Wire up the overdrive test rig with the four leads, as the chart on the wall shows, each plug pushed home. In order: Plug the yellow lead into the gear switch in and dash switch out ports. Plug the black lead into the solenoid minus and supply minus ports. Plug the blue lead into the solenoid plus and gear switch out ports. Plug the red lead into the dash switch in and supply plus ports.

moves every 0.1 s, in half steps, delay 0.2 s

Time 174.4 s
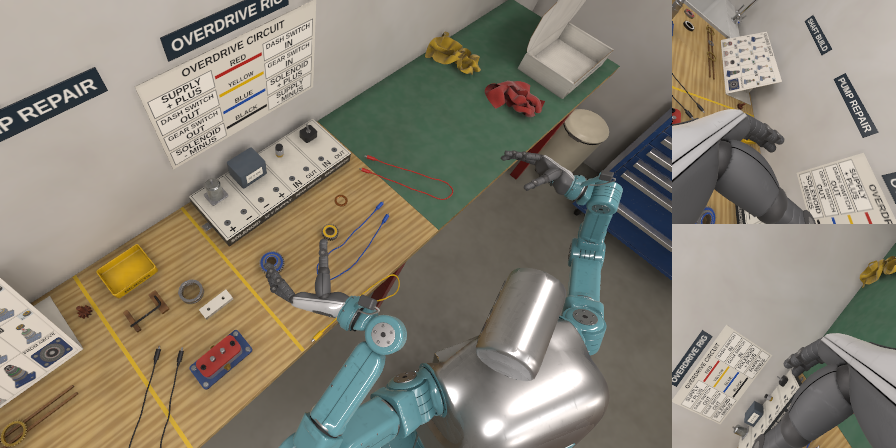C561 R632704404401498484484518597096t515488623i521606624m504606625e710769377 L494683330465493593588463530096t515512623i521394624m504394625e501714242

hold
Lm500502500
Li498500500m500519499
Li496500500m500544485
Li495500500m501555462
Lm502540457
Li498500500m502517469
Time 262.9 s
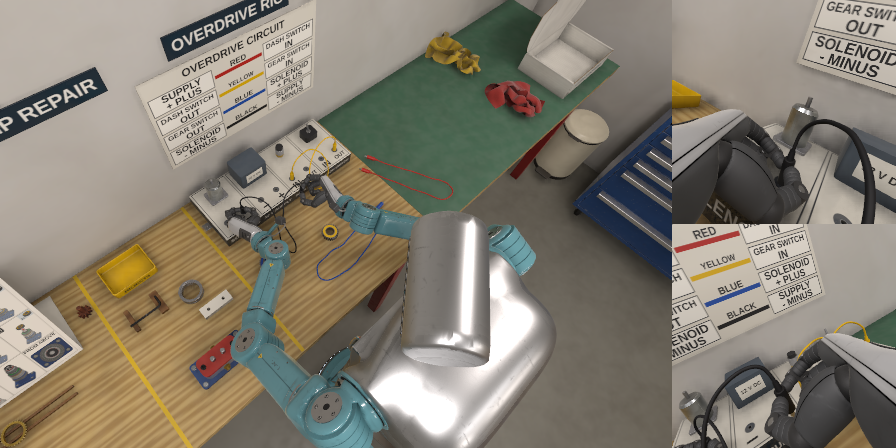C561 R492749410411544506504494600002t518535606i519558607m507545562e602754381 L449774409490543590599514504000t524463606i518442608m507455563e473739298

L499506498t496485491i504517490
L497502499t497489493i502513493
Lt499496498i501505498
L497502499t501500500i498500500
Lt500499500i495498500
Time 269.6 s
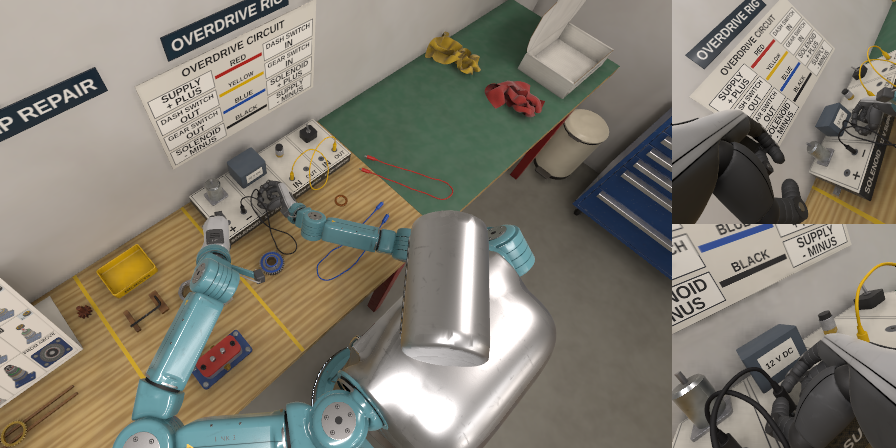C561 R459770419408537511511497599002t517535606i518558608m507545562e570751370 L448718356482594530516533407012t517472606i518434608m507457574e439693250

Rt502513493i502488493
Rt501514492i502487492
Rt502517490i502484489m500500501
R502508503t502521487i500482487
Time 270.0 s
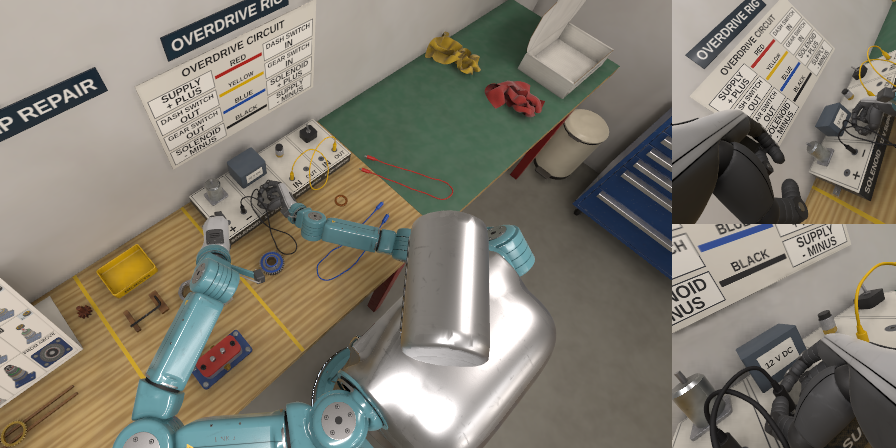C561 R459771418408537511511497599001t518535606i522557608m507545562e570751370 L448718356482594530516533407012t517472606i518434608m507457574e439693250

R503516501502500499500i502481486
R504520500503500498500i504480486
R507524500503502498500t503521487
R507528500503502498500
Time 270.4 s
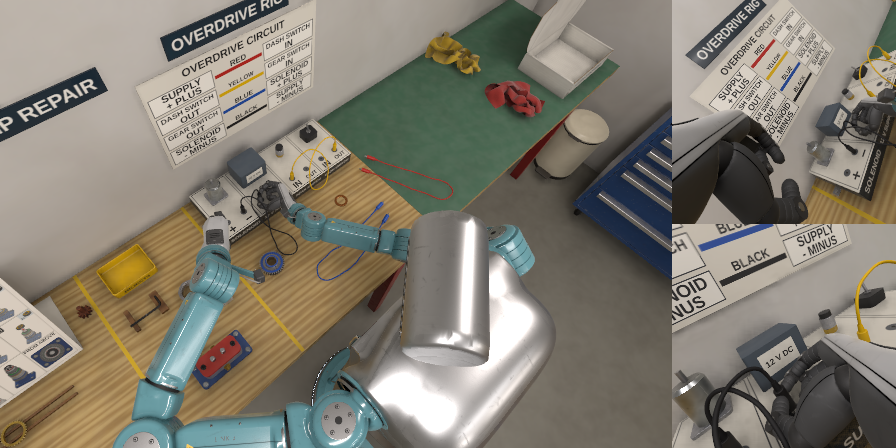C561 R459771418408536511511496599000t518536606i519557608m506545563e570751370 L448718356482594530516533407012t517472606i518434608m507457574e439693250

R509532499
R509534499501500497500
R508532498501500497500
R508532498
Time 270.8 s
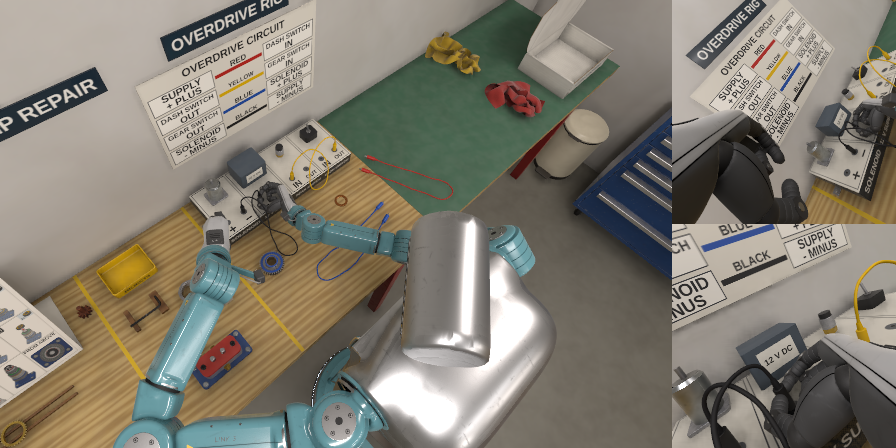C561 R459773419408536513511493599000t520536606i519558608m506545563e570751369 L448718356482594530516533407012t517472606i518434608m507457574e439693250

R508532498500502496500
R506530499
hold
hold
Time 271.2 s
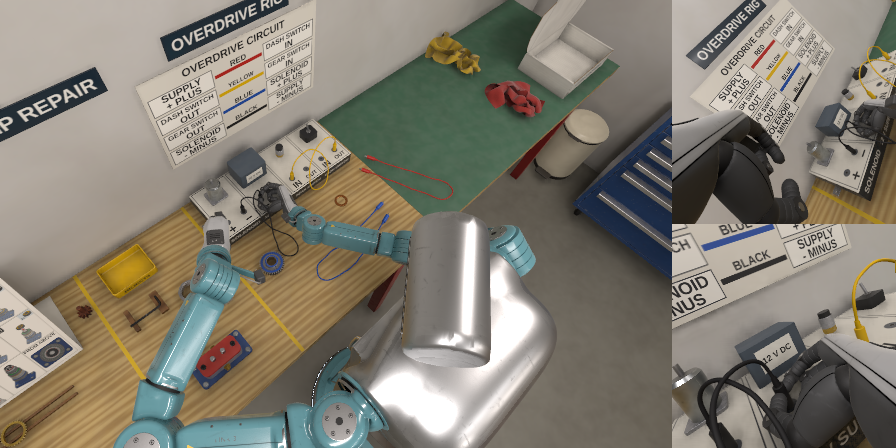C561 R459773419408536513511491599000t521537606i519558608m506545563e570751369 L448718356482594530516533407012t517472606i518434608m507457574e439693250

R505522497499500498500
R503516498500500500500
R501508497
R498502497t500516491i503484490
Rt500506497i501494497
